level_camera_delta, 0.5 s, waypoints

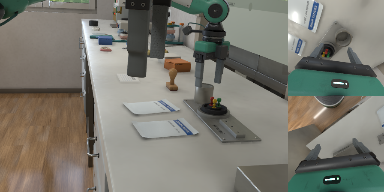R 11 80 420, 0 100 0, 23 0 97, 110. L 210 249 968, 0 100 -1, 76 1 65, 82. Camera 1234, 2 30 95, 100 -6 0

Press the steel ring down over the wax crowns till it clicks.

R500500499500500500500 L500500532501500500500
